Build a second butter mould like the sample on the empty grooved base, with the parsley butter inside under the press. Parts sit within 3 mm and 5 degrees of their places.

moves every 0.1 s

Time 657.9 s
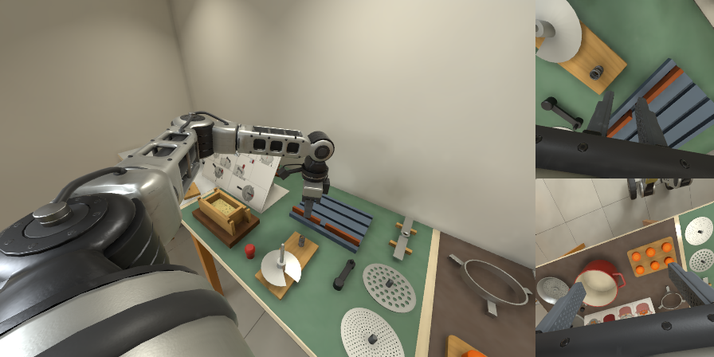C534 R600520209500600500434500575110e574484145 L536599351500600499527501596030e465535347 E548534

L550501494501526499500
L546501495501524499500
L537501496500520500500
L527500497500515500500
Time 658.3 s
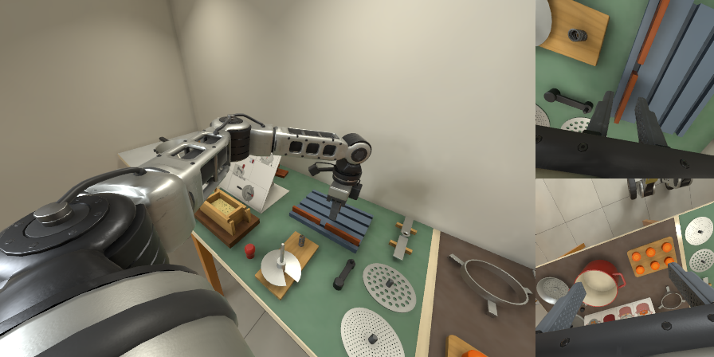C534 R600520209500600500434500575110e574484145 L555599349500600500559501581030e484536345 E548534

L516500498500509499500
hold
L501500500
hold
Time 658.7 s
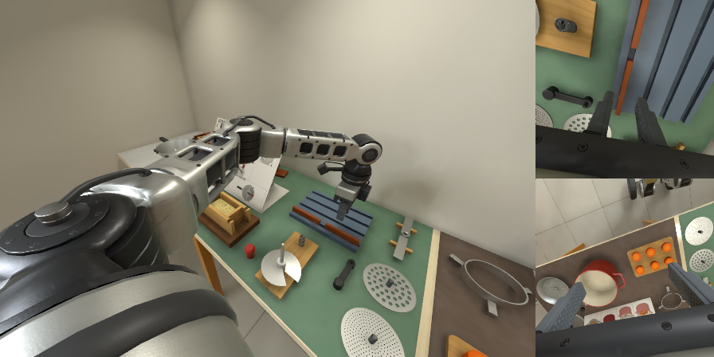C534 R600520209500600500434500575110e574484145 L560599349500600500565500576030e488537344 E548534

hold
L502505499
L503512498
L505520496
L507526495
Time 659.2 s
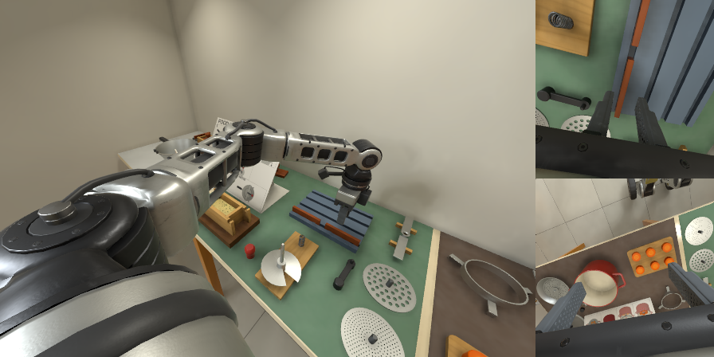C534 R600520209500600500434500575110e574484145 L561604348500600500565500576030e489539343 E548534

L506527495
L503526497
L501521499e504506498
L500515500
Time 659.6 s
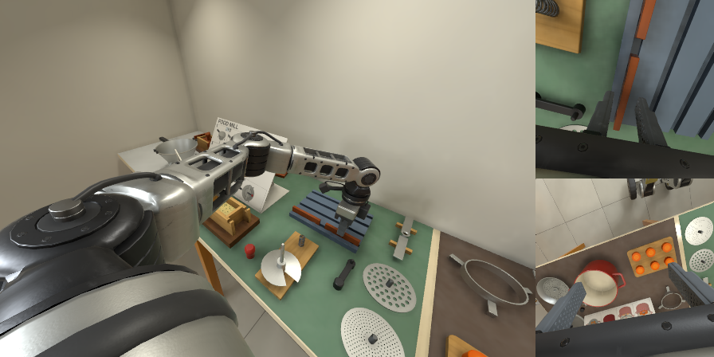C534 R600520209500600500434500575110e574484145 L562615346500600500565500576030e492544342 E548534

L500507500
hold
hold
L500500500500500500470
